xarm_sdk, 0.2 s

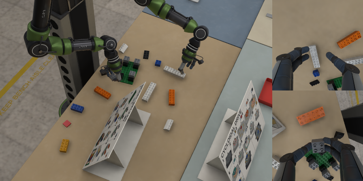R 211 -73 89, -16 3 -99, -95 25 17, 25, tips 0 -20 144, 12 22 146, -12 22 146. L 511 192 113, 0 0 -100, -15 -99 0, 44, tips 0 31 145, 12 -30 147, -12 -30 147. Base. Camera 941 -926 1536, -32 48 -82, 81 58 2
right.set_servo_cartesian([211.4, -72.5, 88.6, 170.4, -1.0, -104.7])
right.set_gripper_position(168)
right.move_thumb(0.0, -20.1, 143.7)
right.move_index(11.5, 21.9, 146.2)
right.move_middle(-11.5, 21.9, 146.5)
left.set_servo_cartesian([511.3, 192.3, 112.7, -180.0, -0.1, -8.8])
left.set_gripper_position(298)
left.move_thumb(0.0, 31.2, 145.3)
left.move_index(11.5, -30.2, 146.5)
left.move_middle(-11.5, -30.0, 146.9)
base.move(0.0, 0.0, 0.0)

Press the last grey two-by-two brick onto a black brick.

right.set_servo_cartesian([205.3, -10.0, 91.1, 175.4, 0.9, -81.0])
right.set_gripper_position(68)
right.move_thumb(0.0, 8.6, 130.0)
right.move_index(11.5, -4.5, 135.2)
right.move_middle(-11.5, -5.2, 134.7)
left.set_servo_cartesian([511.3, 192.3, 112.6, -180.0, -0.1, -8.8])
left.set_gripper_position(299)
left.move_thumb(0.0, 30.8, 145.4)
left.move_index(11.5, -30.8, 146.5)
left.move_middle(-11.5, -30.6, 146.9)
base.move(-0.2, -0.1, 0.0)
